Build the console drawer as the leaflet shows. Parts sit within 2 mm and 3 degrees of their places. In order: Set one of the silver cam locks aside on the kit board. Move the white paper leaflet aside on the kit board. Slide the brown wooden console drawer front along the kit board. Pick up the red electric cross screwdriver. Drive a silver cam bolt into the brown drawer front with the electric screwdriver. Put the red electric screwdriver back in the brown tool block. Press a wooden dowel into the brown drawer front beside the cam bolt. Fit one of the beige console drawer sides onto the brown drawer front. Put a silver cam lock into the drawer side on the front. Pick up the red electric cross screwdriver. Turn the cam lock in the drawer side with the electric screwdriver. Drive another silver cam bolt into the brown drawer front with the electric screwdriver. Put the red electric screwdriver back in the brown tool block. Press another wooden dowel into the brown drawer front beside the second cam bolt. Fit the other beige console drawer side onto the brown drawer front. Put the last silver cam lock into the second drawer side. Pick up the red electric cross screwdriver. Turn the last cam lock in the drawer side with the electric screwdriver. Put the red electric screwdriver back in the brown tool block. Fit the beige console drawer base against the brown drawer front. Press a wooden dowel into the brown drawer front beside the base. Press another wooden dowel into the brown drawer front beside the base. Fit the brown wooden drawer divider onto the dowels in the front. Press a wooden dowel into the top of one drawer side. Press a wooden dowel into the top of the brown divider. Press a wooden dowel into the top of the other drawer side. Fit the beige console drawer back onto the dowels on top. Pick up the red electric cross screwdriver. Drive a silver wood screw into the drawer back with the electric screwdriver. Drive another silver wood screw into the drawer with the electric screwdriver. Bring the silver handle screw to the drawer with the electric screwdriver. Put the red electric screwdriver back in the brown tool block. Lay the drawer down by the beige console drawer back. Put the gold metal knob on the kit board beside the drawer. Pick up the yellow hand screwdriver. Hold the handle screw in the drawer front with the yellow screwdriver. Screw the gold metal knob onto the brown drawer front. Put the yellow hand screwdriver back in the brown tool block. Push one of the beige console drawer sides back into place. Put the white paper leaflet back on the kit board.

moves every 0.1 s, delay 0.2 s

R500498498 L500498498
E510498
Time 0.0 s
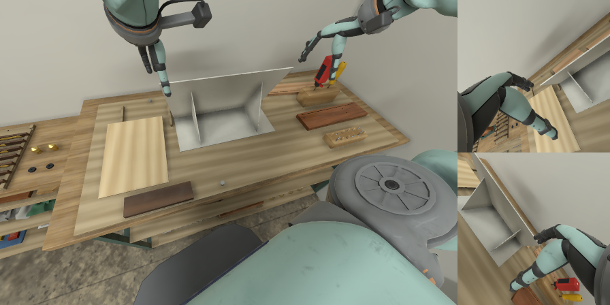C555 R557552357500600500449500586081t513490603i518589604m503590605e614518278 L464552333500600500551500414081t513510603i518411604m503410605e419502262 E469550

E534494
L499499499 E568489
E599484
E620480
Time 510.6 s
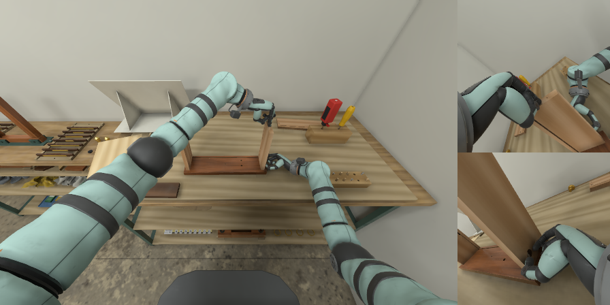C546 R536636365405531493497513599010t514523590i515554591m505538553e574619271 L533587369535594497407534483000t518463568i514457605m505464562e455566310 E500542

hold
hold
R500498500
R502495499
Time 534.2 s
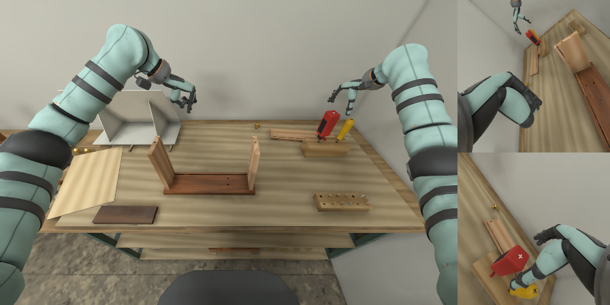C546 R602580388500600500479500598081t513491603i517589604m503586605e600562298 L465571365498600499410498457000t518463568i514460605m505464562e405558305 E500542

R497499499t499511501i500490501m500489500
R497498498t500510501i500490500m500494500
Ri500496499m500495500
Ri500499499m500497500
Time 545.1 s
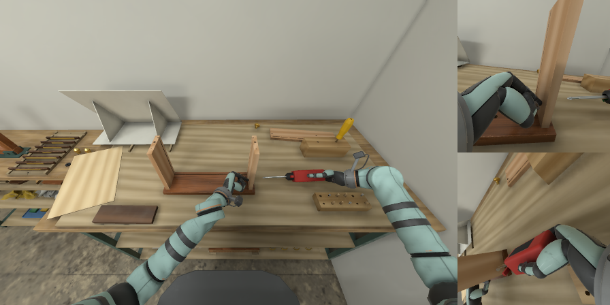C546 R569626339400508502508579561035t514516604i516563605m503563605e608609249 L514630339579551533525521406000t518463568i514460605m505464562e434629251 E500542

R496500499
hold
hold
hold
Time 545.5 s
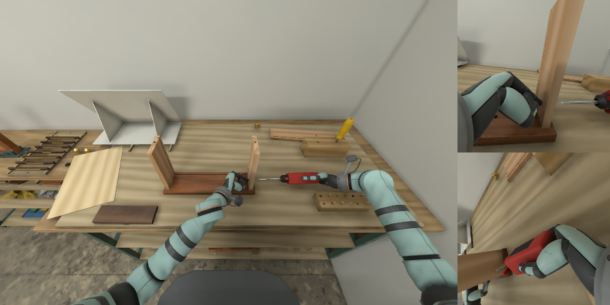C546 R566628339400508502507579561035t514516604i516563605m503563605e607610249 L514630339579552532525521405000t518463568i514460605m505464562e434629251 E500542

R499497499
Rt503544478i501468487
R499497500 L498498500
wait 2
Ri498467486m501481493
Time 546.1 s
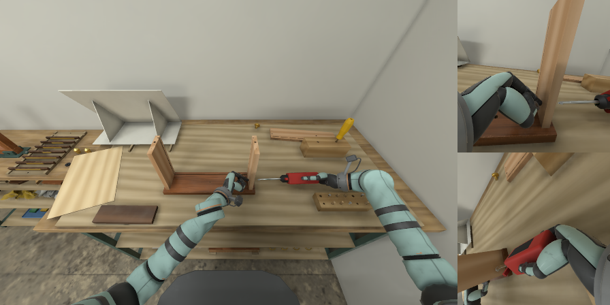C546 R566627339400508501507579561035t512516604i519563605m504564605e607610249 L514630339579552532525521405000t518463568i514460605m505464562e434629251 E500542

hold
R498499498
R496503499
R494506499 L499499499
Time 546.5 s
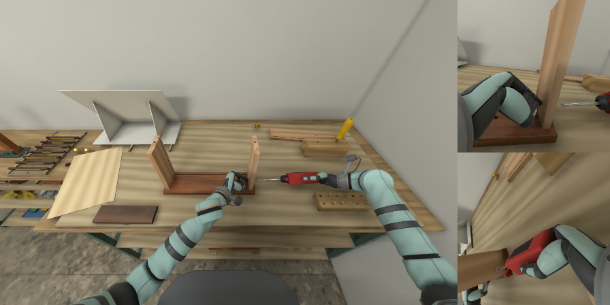C546 R566627339400508501507579561035t511516604i517563605m505564605e607610249 L514630339579552532525521405000t518463568i514460605m505464562e434629251 E500542

R493506499t508544478i500468487
R495504499
hold
Ri498467486
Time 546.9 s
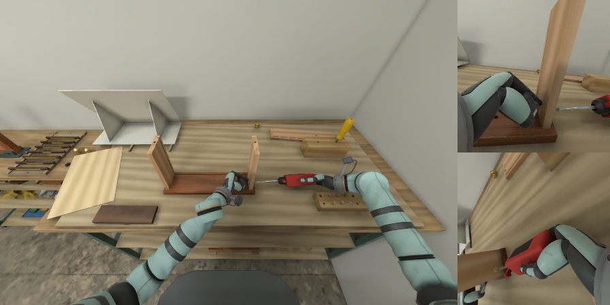C546 R565630339400508501507579561035t511516604i517563605m505564605e605611249 L514630339579552532525521405000t518463568i514460605m505464562e434629251 E500542

hold
hold
R497498500
R495499500
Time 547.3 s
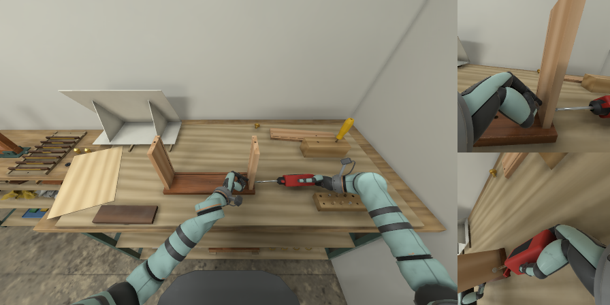C546 R564631339400508501507579561035t512516604i518563605m506564605e605612249 L514630339579552532525521405000t518463568i514460605m505464562e434629251 E500542

hold
hold
hold
R499496498
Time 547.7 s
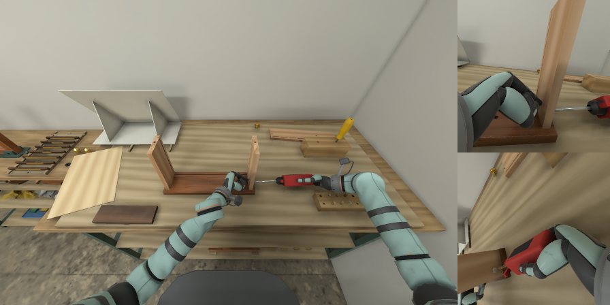C546 R563631340400508501507579561035t513516604i517563605m505564605e605612249 L514630339579552532525521405000t518463568i514460605m505464562e434629251 E500542

Re497502500
Rt508545478i500467487
R499497499
hold
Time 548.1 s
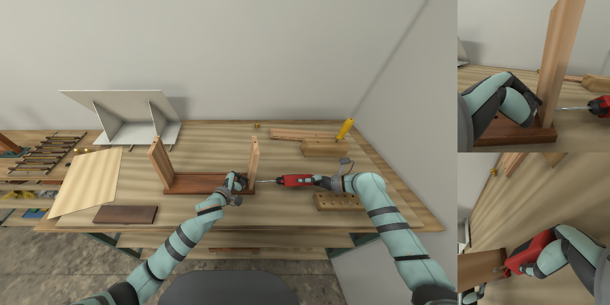C546 R563631339400508502507579561035t513516604i517563605m505564605e604613249 L514631339579552533525521405000t518463568i514460605m505464562e434629251 E500542

hold
R499498499500499500500
R499499498500498500500
hold
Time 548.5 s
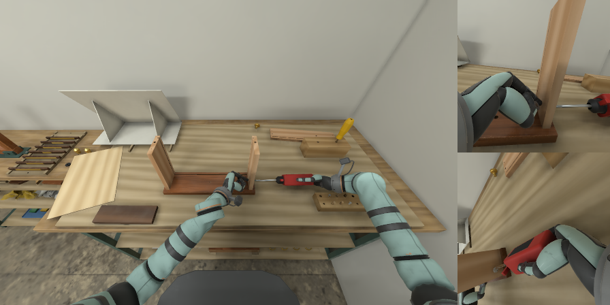C546 R563631339400508501507579561035t515515604i516563605m505563605e604613249 L514631339579552532525521405000t518463568i514460605m505464562e434629251 E500542

R500498499
hold
hold
R499498498
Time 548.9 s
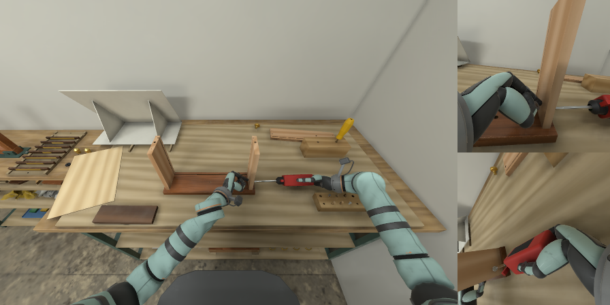C546 R563631339400508500506579561035t515515604i516563605m505563605e604612250 L514631339579552532525521405000t518463568i514460605m505464562e434629251 E500542

hold
R499498498t504545477
hold
hold
R497498499
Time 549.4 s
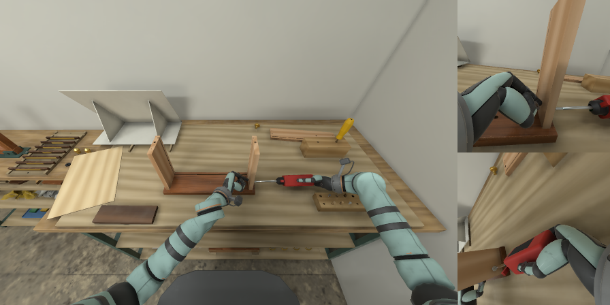C546 R563631339400508500506579561035t515515604i516563605m505563605e604612249 L514631339579552532525521405000t518463568i514460605m505464562e434629251 E500542

hold
R497498499
R497497499
R497497499
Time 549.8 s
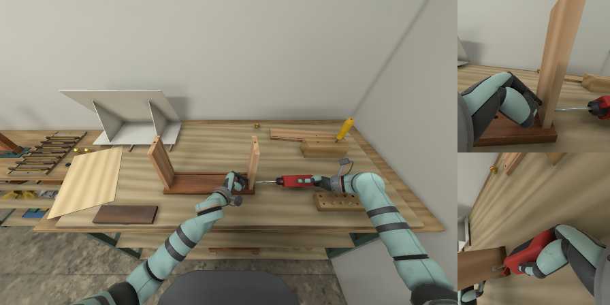C546 R563632339400508500506579561035t515516604i516563605m505563605e604613249 L514631339579552532525521405000t518463568i514460605m505464562e434629251 E500542

R496498499
Rt504544478
R495498499
R494497499
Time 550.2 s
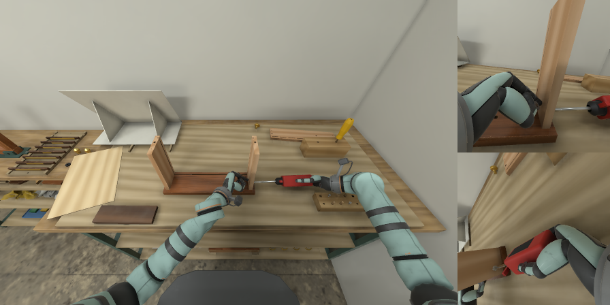C546 R562631339400508500506579561035t515516604i516563605m505563605e604613249 L514631339579552532525521405000t518463568i514460605m505464562e434629251 E500542

R494497498
R495498498
hold
R496498499
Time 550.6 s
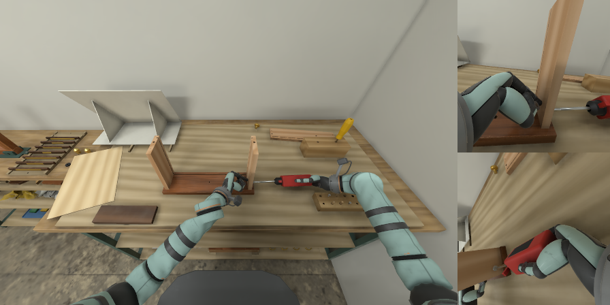C546 R561631339400508500507579561035t514516604i516563605m505563605e604613249 L514631339579552533525521406000t518463568i514460605m505464562e433629251 E500542

hold
hold
hold
R495498499
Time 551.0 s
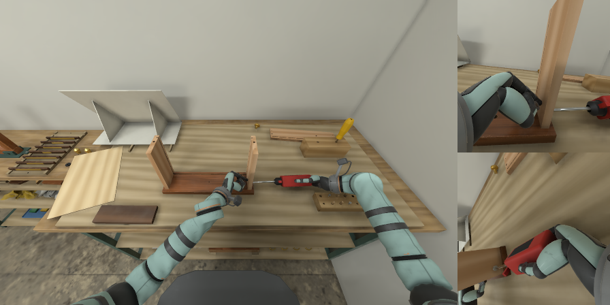C546 R561631339400508500507579561035t514516604i516563605m505563605e604613249 L514631339579552533525521406000t518463568i514460605m505464562e434629251 E500542

hold
hold
R494498498
hold
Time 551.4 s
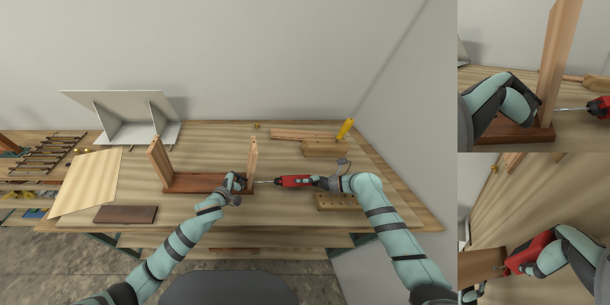C546 R561631339400508500506579561035t514516604i516563605m505563605e604613249 L514631339579552533525521406000t518463568i514459605m505464562e433629251 E500542

hold
Li500502499
hold
R494498499
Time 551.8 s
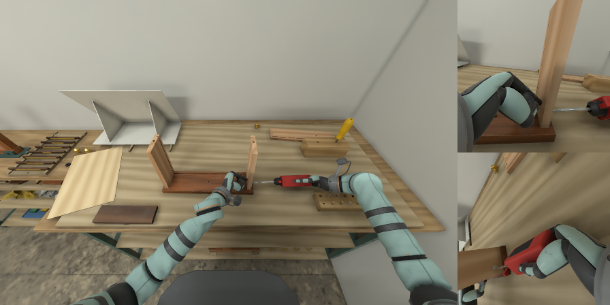C546 R561631339400508500506579561035t514516604i516563605m505563605e604613249 L513631339579552533525521406000t518463568i514459605m505464562e433629251 E500542

Li500501500
Li501503499
Li501504499
Li501504499
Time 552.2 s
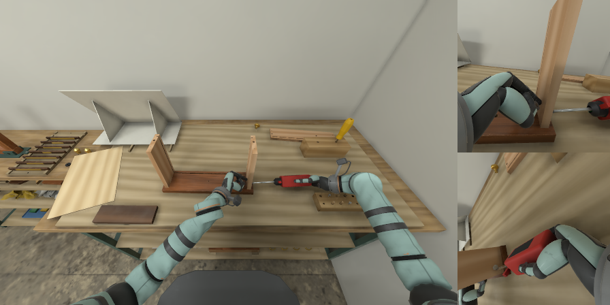C546 R561631339400508500506579561035t513515604i516563605m505563605e604613249 L513631339579552533526521406000t518463568i514458605m505464562e433629251 E500542

hold
R495498499 Li501504499
hold
R494499499
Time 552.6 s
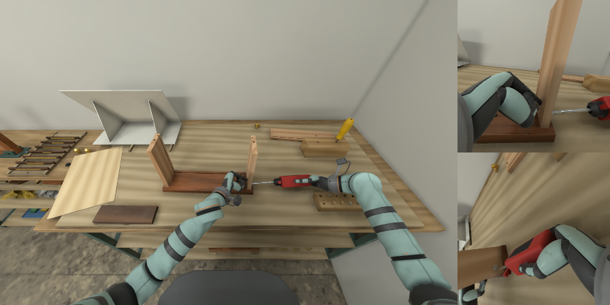C546 R561631339400508500506579561035t513515604i516563605m505563605e604613249 L513631339579552533526521406000t518463568i514459605m505464562e434629251 E500542

Li500504499
R495498499
hold
R494498499 Li500502499
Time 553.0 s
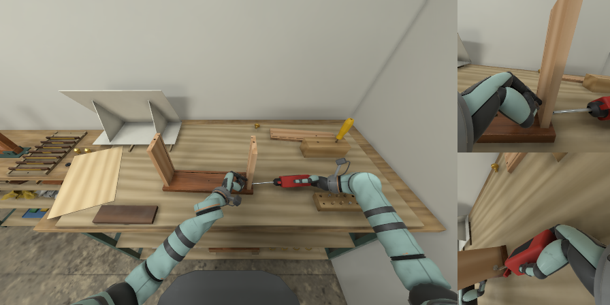C546 R560631339400508499506579561035t513515604i516563605m505563605e603613250 L513631339579552533526521406000t518463568i514460605m505464562e433629251 E500542

hold
Li500503499
hold
hold
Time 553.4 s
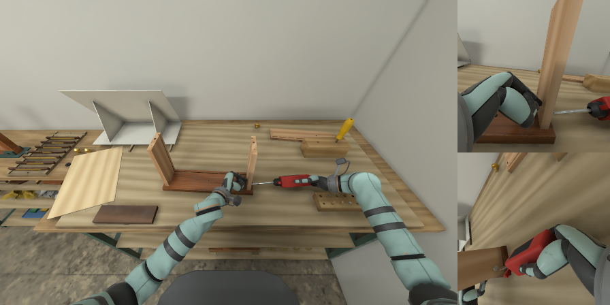C546 R560631339400508499506579561035t512515604i516563605m505563605e603613250 L513631339579552533526521406000t518463568i515461604m505464562e433629251 E500542

Li500501500
hold
hold
Li500501500
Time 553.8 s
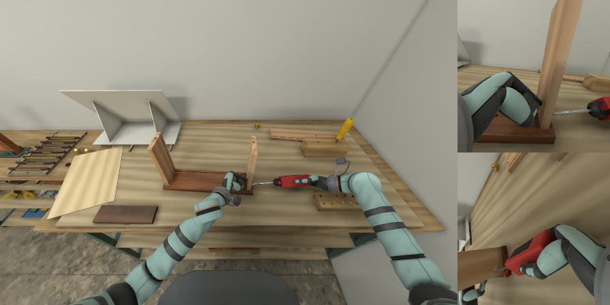C546 R560631339400508499506579561035t512515604i516563605m505563605e603613250 L513631339579552533526521406000t518463568i515461604m505464562e433629251 E500542

hold
hold
Rt508545478i501468487m499482493
hold
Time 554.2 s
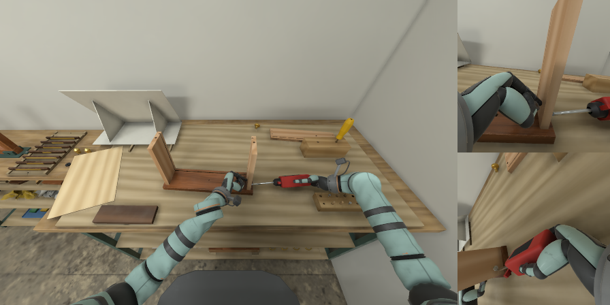C546 R560631339400508499506579561035t512515604i516563605m505563605e604613250 L513631339579552533526521406000t518463568i514460604m505464562e433629251 E500542

hold
hold
hold
hold
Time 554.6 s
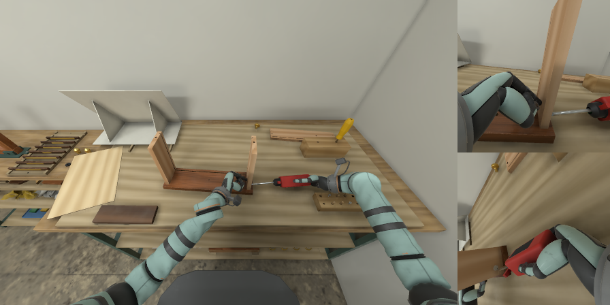C546 R560631339400508500506579561035t514515604i514563605m503563605e603613250 L513631339579552533526521406000t518463568i514459605m505464562e433629251 E500542

hold
hold
hold
R498498499
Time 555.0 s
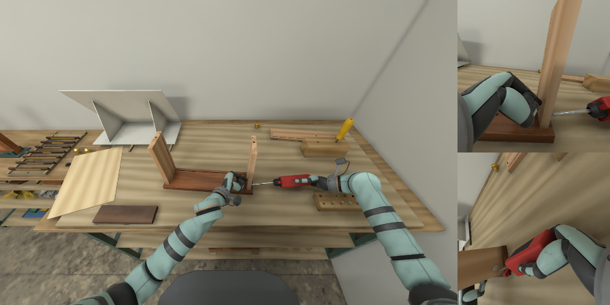C546 R560631339400508500506579561035t514515604i514563605m503563605e603613250 L513631339579552533526521406000t518463568i514459605m505464562e433629251 E500542

R501498498t505545478m501483494 Li500503499
R503498498
R505499498
R506499499
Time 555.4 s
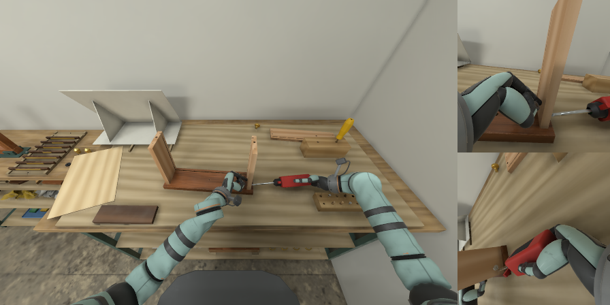C546 R561631339400508499506579561035t514515604i514563605m503563605e604613249 L514631339579552533525521406000t518463568i514459605m505464562e434629251 E500542

R505498499 Li500502499
hold
Rt503545478
hold
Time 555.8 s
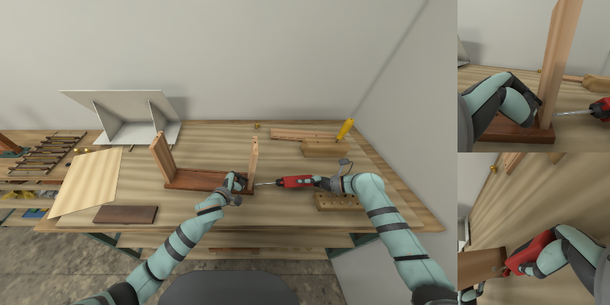C546 R563632339400508500506579561035t514515604i514563605m502562605e604612249 L514631339579552533525521406000t518463568i515461604m505464562e434629251 E500542

hold
hold
hold
hold
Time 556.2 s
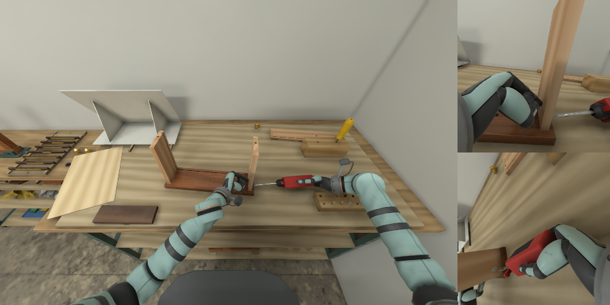C546 R563632339400508500506579561035t512515604i514563605m502563605e605612249 L514631339579552533525521406000t518463568i515462604m505464562e434629251 E500542

hold
hold
Li500499501
hold
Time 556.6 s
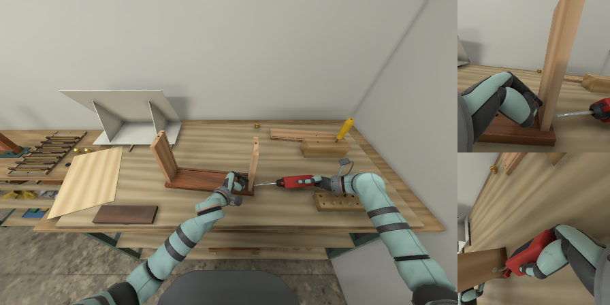C546 R563632339400508500506579561035t512515604i514563605m502563605e604612249 L514631339579552532525521405000t518463568i515462604m505464562e434629251 E500542

hold
hold
Li500499500
hold
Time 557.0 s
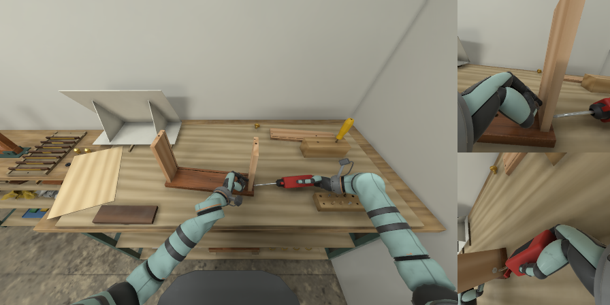C546 R563632339400508500506579561035t512515604i514563605m502563605e604612249 L514631339579552532525521405000t518463568i515461604m505464562e434629251 E500542

Li499500500
hold
hold
Rt503545478i503468487 Li500499500
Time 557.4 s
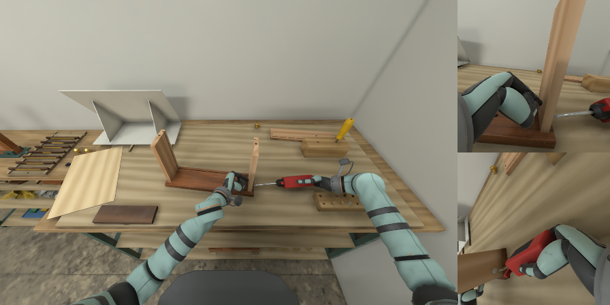C546 R563632339400508500506579561035t512515604i514563605m502563605e604612249 L514631339579552532525521405000t518463568i515460604m505464562e434629251 E500542

Li500499500
hold
Li500501500
R499496496500503500500
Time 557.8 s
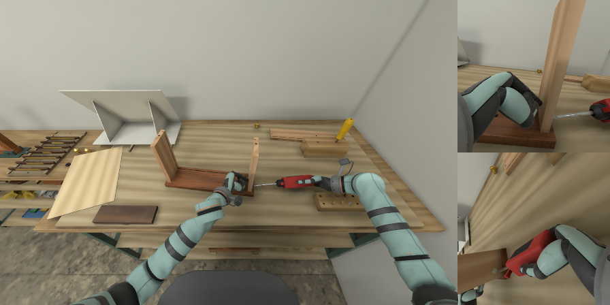C546 R563632339400508500506579561035t510515604i516563605m502564605e604612249 L514631339579552532525521405000t518463568i515460604m505464562e434629251 E500542

R498493491501506499500t508544479m502481493 Li500501500
R498492488501508499500 Li500499500
R497492488501508499500
R497493492501505500500t510544479
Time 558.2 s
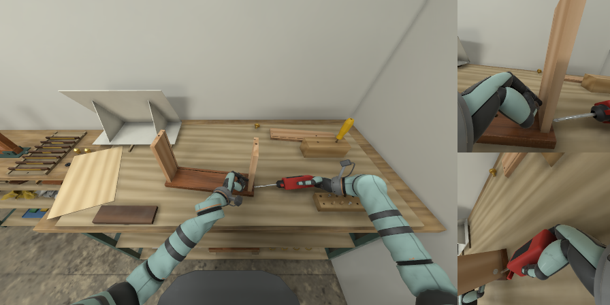C546 R563630337401509506511578561035t508516604i516563605m504564605e605613243 L514631339579552532525521405000t518463568i515461604m505464562e434629251 E500542

hold
R499498499 Li500499501
R499498499500500500500
hold
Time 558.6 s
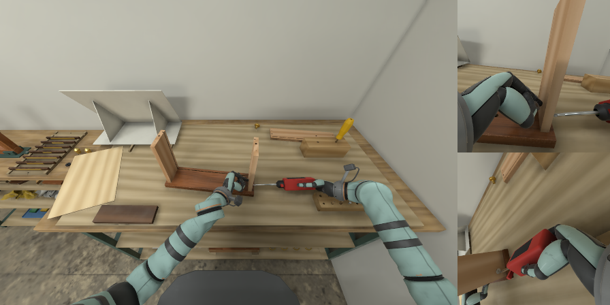C546 R562629335401509512515578561035t509516604i517563605m505564605e605614240 L514631339579552532525521405000t518463568i515462604m505464562e434629251 E500542

Rt510544478
hold
hold
hold
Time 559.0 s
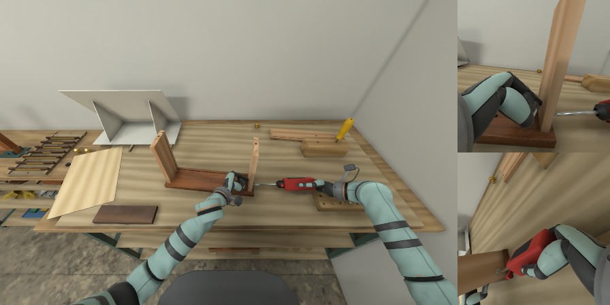C546 R562629334401509512515578561035t510516604i517563605m505564605e605614240 L514631339579552532525521405000t518463568i515460604m505464562e434629251 E500542

hold
hold
hold
hold
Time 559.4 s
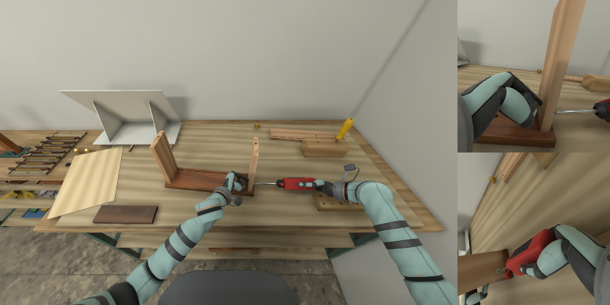C546 R562629334401509512515578561035t511516604i517563605m505564605e605614240 L514631339579552532525521405000t518463568i515460604m505464562e434629251 E500542

hold
hold
Rt509545478m499481494
hold
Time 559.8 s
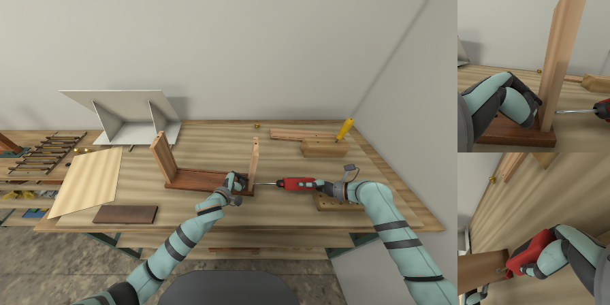C546 R562629334401509512515578561035t511516604i517563605m505564605e605614240 L514631339579552532525521405000t518463568i515460604m505464562e434629251 E500542

hold
hold
hold
hold
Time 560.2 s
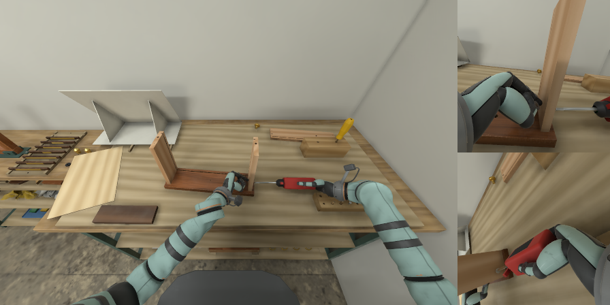C546 R562629334401509512515578561035t514515604i516563605m502563605e605614240 L514631339579552532525521405000t518463568i515460604m505464562e434629251 E500542

hold
hold
hold
hold
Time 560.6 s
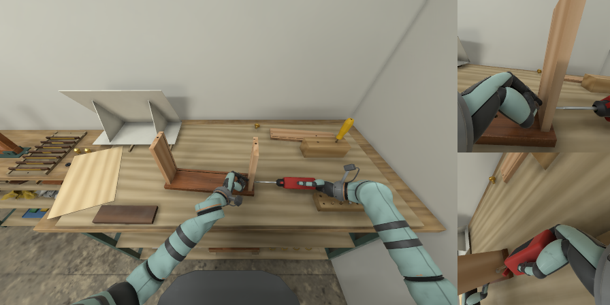C546 R562629334401509512515578561035t515515604i516563605m502563605e605614240 L514631339579552532525521405000t518463568i515460604m505464562e434629251 E500542

Rt504545478m502483494
hold
hold
hold
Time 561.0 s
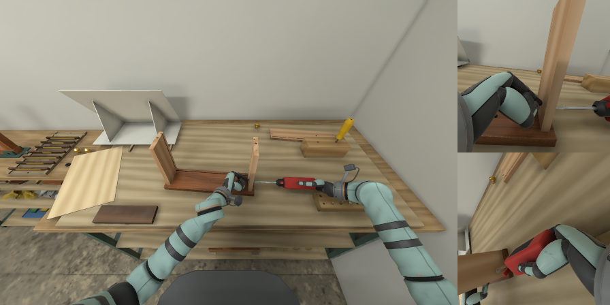C546 R562629334401509512515578561035t515515604i516563605m503563605e605614240 L514631339579552532525521405000t518463568i515460604m505464562e434629251 E500542

hold
hold
hold
hold
